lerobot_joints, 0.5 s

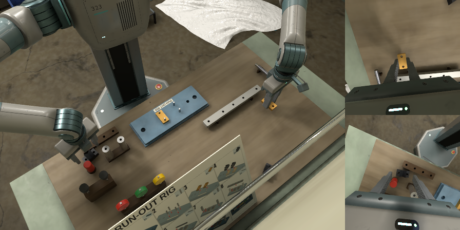R joints 114 50 -123 121 -78 77 40, 473 -291 81, -15 -7 -99, -41 91 0, 74. L joints 90 60 -94 100 89 -85 -129, 599 404 61, 1 0 -100, 20 -98 0, 27. Torso joints 633. Base. Camera 959 -162 977, -46 20 -87, 45 89 -4
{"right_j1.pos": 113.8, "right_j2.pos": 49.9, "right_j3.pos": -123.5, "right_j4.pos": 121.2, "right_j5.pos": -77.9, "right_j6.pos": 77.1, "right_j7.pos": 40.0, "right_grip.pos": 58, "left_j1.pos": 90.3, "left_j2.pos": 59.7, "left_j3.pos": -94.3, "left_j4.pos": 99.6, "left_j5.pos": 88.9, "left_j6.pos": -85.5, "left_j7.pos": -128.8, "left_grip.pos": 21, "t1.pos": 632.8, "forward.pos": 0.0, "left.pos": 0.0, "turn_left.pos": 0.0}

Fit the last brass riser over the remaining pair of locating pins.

{"right_j1.pos": 113.6, "right_j2.pos": 49.9, "right_j3.pos": -123.5, "right_j4.pos": 121.2, "right_j5.pos": -78.2, "right_j6.pos": 76.8, "right_j7.pos": 40.1, "right_grip.pos": 58, "left_j1.pos": 91.1, "left_j2.pos": 54.4, "left_j3.pos": -92.7, "left_j4.pos": 115.6, "left_j5.pos": 89.7, "left_j6.pos": -87.8, "left_j7.pos": -108.3, "left_grip.pos": 14, "t1.pos": 635.1, "forward.pos": 0.0, "left.pos": 0.0, "turn_left.pos": 0.0}
